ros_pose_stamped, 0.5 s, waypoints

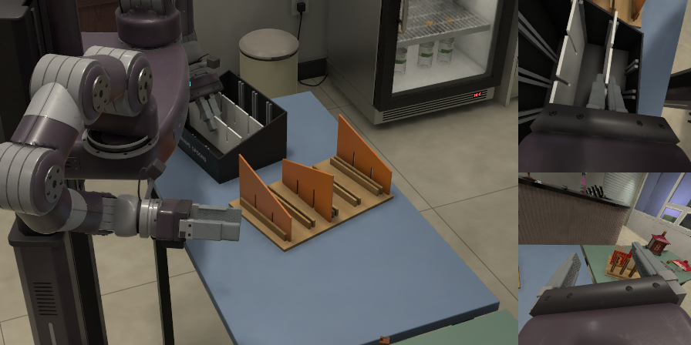R 255 -298 297, 100 -1 -7, 2 -91 41, 94. L 170 356 79, 39 -54 -74, -81 -59 0, 8. Base. Camera 336 -1413 1187, -3 82 -58, 100 3 0
right_pose: {position: {x: 0.2549, y: -0.2978, z: 0.2966}, orientation: {x: 0.715, y: 0.154, z: 0.666, w: 0.147}}
right_gripper: {position: 0.0940}
left_pose: {position: {x: 0.1698, y: 0.3563, z: 0.0792}, orientation: {x: 0.831, y: -0.425, z: 0.319, w: 0.164}}
left_gripper: {position: 0.0081}
base: {forward: 0.0000, left: 0.0000, turn_left: 0.000}

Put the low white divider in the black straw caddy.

right_pose: {position: {x: 0.2549, y: -0.2983, z: 0.2965}, orientation: {x: 0.715, y: 0.154, z: 0.666, w: 0.147}}
left_pose: {position: {x: 0.1699, y: 0.3561, z: 0.0667}, orientation: {x: 0.831, y: -0.424, z: 0.320, w: 0.163}}
left_gripper: {position: 0.0001}
base: {forward: -0.0001, left: 0.0001, turn_left: 0.000}
